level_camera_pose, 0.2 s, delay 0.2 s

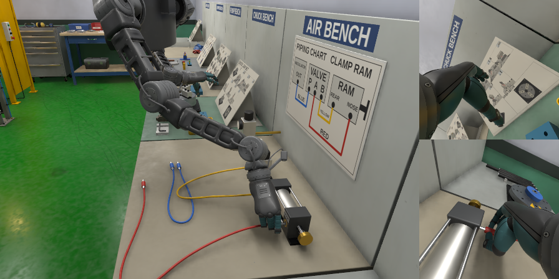R 184 564 609, 23 97 0, 0 0 -100, 1, tips 17 34 106, 19 57 108, 7 44 63, -10 42 56. L -8 423 1473, 47 71 52, -82 57 -4, 96, tips 15 12 123, 21 -106 124, 4 -106 125, -13 -107 122. Base. Camera 1445, 0 44 90, 100 -1 0
R546641402523597500500500400001t500500500i500500500m500500500r500500500 L498606618547571552418557496096t500500500i500500500m500500500r500500500 B500500500

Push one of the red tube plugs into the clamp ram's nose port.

R545641402524597500500500400000t504521486i505477483
